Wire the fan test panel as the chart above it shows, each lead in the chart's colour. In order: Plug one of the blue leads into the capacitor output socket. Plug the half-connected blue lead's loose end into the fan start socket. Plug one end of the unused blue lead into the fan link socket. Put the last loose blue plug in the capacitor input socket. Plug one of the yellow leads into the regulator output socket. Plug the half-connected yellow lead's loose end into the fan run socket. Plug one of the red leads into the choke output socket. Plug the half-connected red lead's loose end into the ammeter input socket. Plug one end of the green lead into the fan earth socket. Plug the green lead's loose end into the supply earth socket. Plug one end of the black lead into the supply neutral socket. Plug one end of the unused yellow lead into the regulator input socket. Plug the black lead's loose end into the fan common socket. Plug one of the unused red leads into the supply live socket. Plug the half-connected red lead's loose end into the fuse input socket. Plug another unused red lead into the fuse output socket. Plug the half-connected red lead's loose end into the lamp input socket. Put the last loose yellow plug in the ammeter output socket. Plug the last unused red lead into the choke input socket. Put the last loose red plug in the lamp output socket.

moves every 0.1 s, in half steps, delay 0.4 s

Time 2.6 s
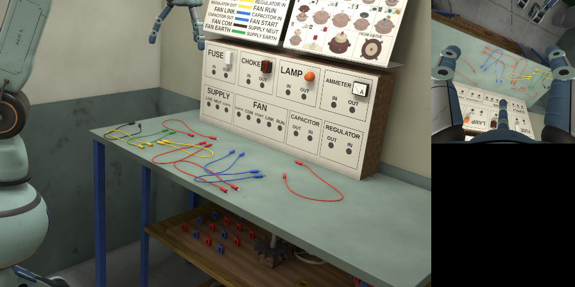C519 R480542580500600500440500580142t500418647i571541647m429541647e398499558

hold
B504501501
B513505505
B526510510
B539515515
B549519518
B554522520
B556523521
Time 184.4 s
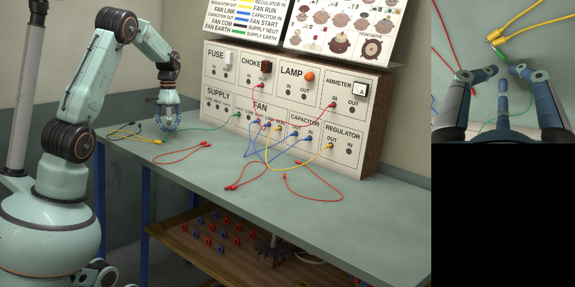C519 R463642693506598484481517597020t500482647i515509647m484509647e426542632

hold
R500500500500502500500
R501500498500512500500
R504500495500528500500
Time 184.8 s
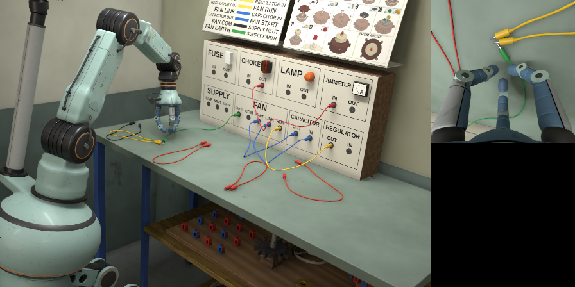C519 R463642693506598481467520592020t500482647i515509647m484509647e426543634

R506500496500546500500
R506500496500556500500
R505500494500548500500
R504500495500532500500
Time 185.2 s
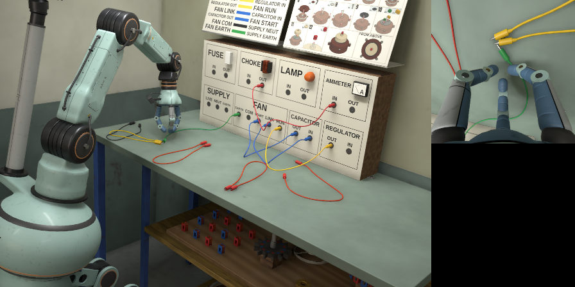C519 R463642693505598481474520594020t500482647i515509647m484509647e426543634

hold
R500500500500504500500
hold
hold
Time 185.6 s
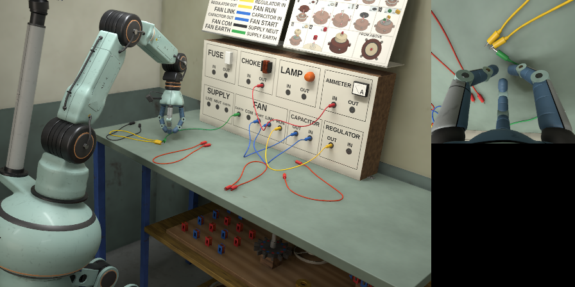C519 R464642692498598480508520598020t500482647i515509647m484509647e428544634

R487510490
R474520481
R475522484503498499500
R485520491
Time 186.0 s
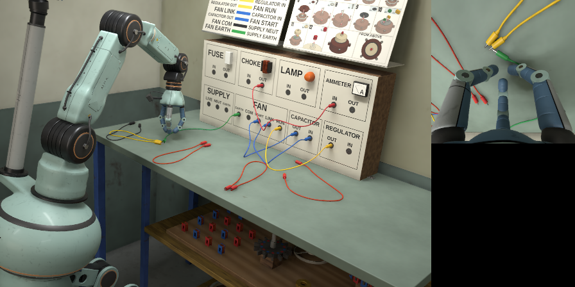C519 R464642692498598480512520597020t500482647i515509647m484509647e428544634

R494516495
R498514499
R500510500
R500506500
